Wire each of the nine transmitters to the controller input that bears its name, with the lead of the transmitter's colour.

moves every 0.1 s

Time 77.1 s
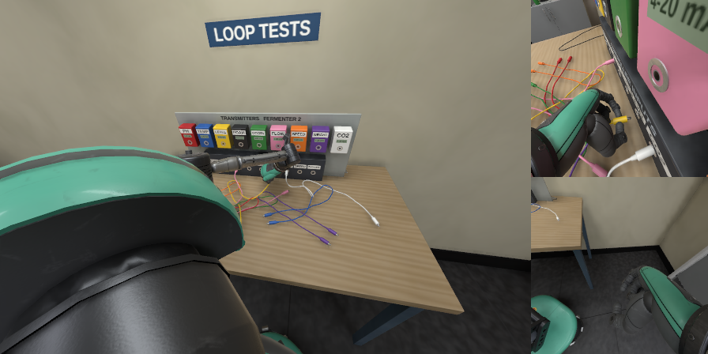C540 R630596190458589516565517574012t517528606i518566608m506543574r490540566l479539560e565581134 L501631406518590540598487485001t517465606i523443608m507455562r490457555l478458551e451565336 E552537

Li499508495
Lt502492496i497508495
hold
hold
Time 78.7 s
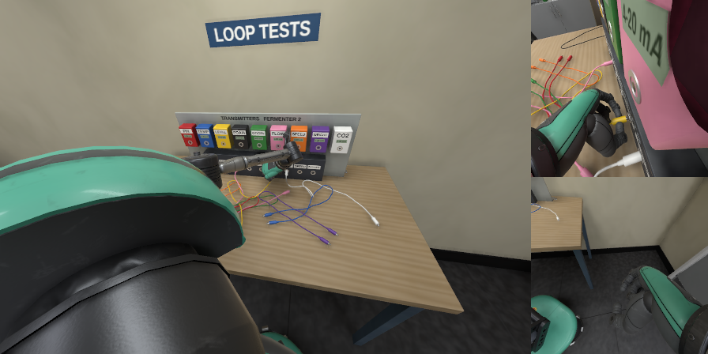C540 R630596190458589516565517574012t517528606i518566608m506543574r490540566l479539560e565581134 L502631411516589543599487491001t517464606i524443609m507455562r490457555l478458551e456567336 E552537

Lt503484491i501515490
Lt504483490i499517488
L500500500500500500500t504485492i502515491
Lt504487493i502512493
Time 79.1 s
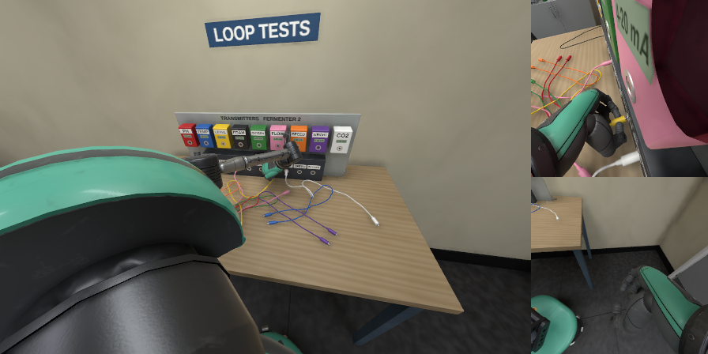C540 R630596190458589516565517574012t517528606i518566608m506543574r490540566l479539560e565581134 L502631411516589543599487491000t516464606i519443608m507455562r490457555l478458551e456567336 E552537

L499500500t504488494i502511494
Lt503491496i500509495
Lt503490495i499511494
Lt503491495i501509495
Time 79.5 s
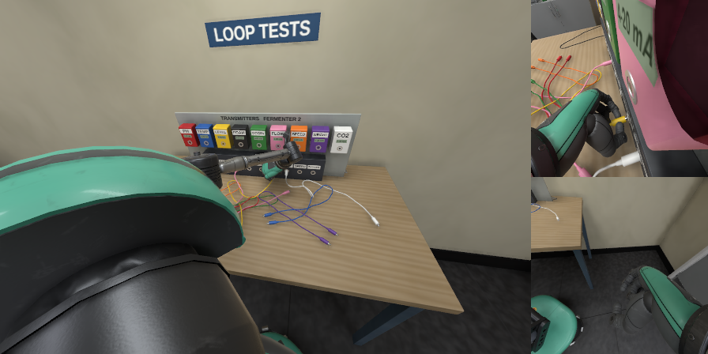C540 R630596190458589516565517574012t517528606i518566608m506543574r490540566l479539560e565581134 L502631411516589543599487491001t517465606i519443608m507455562r490457555l478458551e456567336 E552537

L499500500501500500500t503492496i501507496
L500500501504499500500
L500500502506499499500
L501499503506499499500t503490495i502509495
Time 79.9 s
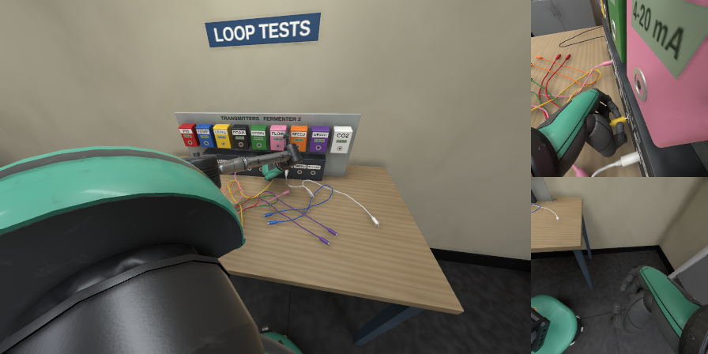C540 R630596190458589516565517574012t517528606i518566608m506543574r490540566l479539560e565581134 L502631412516586548599486491001t517465606i518443608m507455562r490457555l478458551e456567336 E552537

L502499505505499499500t503488494i502511494
L503499506t503486493i502512493
L503499506501500500500t503485491i503514491
L503499506t503483490i502516489
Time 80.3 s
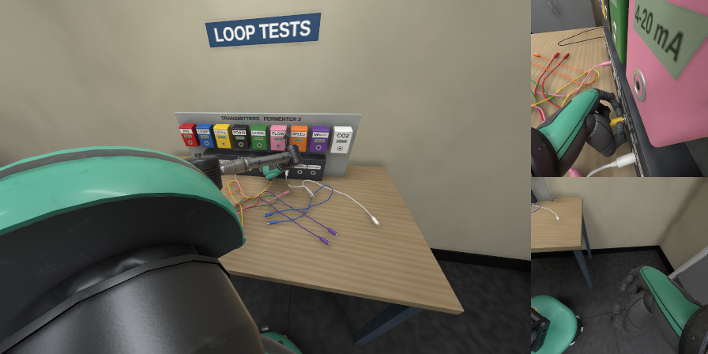C540 R630596190458589516565517574012t517528606i518566608m506543574r490540566l479539560e565581134 L503630414516584551599487491000t517464606i521443609m507455562r490457555l478458551e456568336 E552537

L503499505t504483490i500518487
L503500503
Li503517488
hold
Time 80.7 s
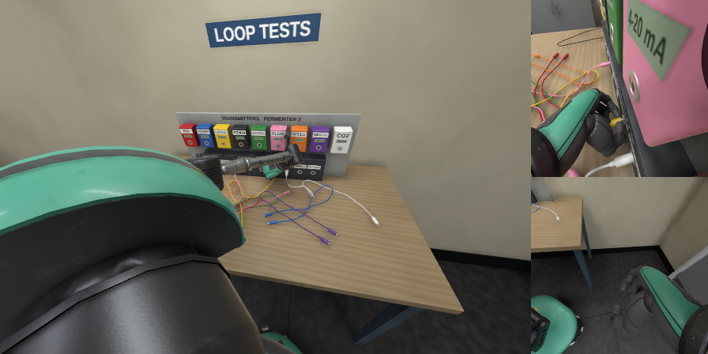C540 R630596190458589516565517574012t517528606i518566608m506543574r490540566l479539560e565581134 L503630414516584551599487491000t517464606i518443609m507455562r490457555l478458551e457568336 E552537

hold
hold
L501500501
L500500499t503487493i503513492
Lt501495498i501505498
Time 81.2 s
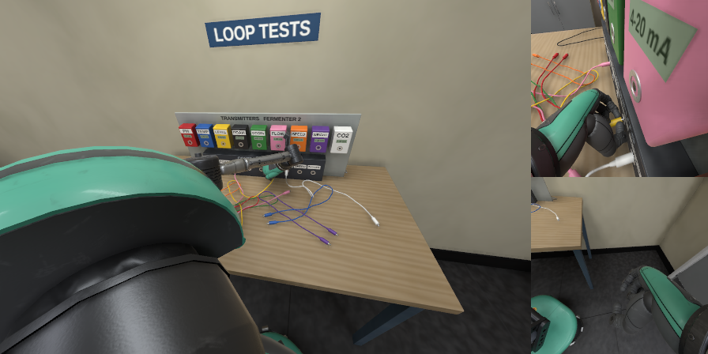C540 R630596190458589516565517574012t517528606i518566608m506543574r490540566l479539560e565580134 L503630414516584551599487491000t518464606i518443609m507455562r490457555l478458551e456567336 E552537

Lt500501500i501500500
Li500498500
Lt500502500i500498500
Lt500503500i500498499
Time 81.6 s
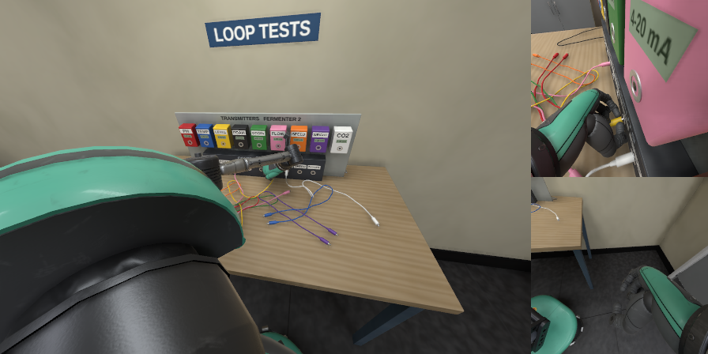C540 R630596190458589516565517574012t517528606i518566608m506543574r490540566l479539560e565581134 L503630414516584551599487491003t518466606i518440609m507455562r490457555l478458551e456567336 E552537

L500500500t499506500i499494499m500501502r500501501l500501501
Lt500504500i499493499m500501506r500503503
Li499496499r500501505l501502505
Lm500500506r500501504l501501503
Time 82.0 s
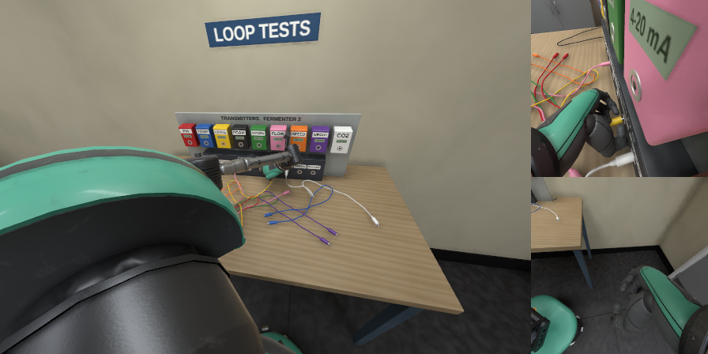C540 R630596190458589516565517574012t517528606i518566608m506543574r490540566l479539560e565581134 L503630414516584551599487491010t517470606i518434607m507456568r490459559l478460554e456567336 E552537

Li500501500m500500506r500501507l501501506
L499500497499501500500r500501505
L498500494499502500500m500500503r500500504l500501504
L498500492498503500500
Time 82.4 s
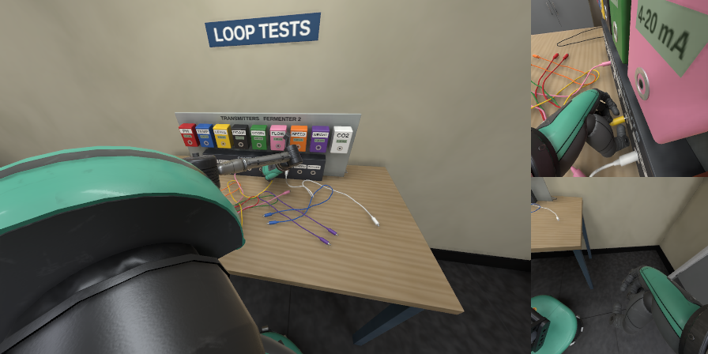C540 R630596190458589516565517574012t517528606i518566608m506543574r490540566l479539560e565580134 L502630412517585550598487489010t518470606i518435608m507456573r490460565l479461559e455567336 E552537

L497501493498503500500t500500501r500500501
L498501493498502500500
L498501493499502501500m500500501
L498500492499502501500
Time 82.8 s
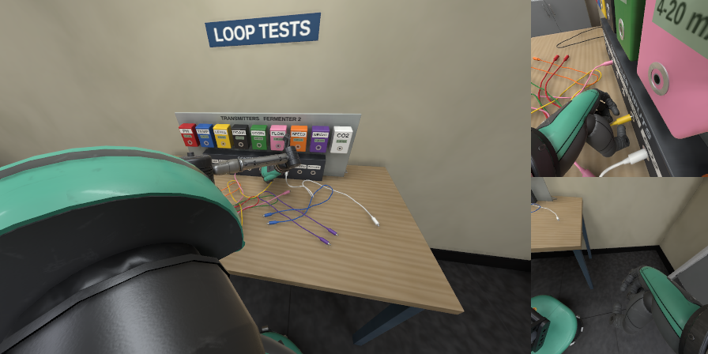C540 R630596190458589516565517574012t517528606i518566608m506543574r490540566l479539560e565580134 L502631409518586547598487486010t518470607i518435608m507456574r490460566l478461559e452566335 E552537

L498501492498503500500
hold
L499500499
hold
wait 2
